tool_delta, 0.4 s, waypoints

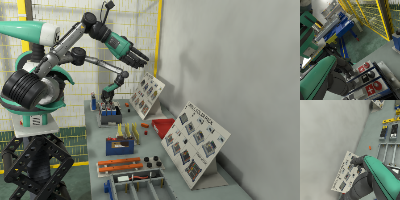R -39 131 969, 63 36 69, 56 41 -72, 96, tips 15 -12 123, 21 106 124, 4 106 125, -13 107 122, -28 104 102. L -257 556 1531, -6 100 -4, 94 7 33, 11, tips 14 -33 124, 23 -59 125, 6 -59 125, -10 -43 56, -22 -42 51. Base. Camera 700, 2 33 95, 100 -7 0

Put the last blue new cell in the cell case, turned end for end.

R500499499500500500500 L528469478500497451522t501510500i500488501m500488500r500502507l500502505 B500499500
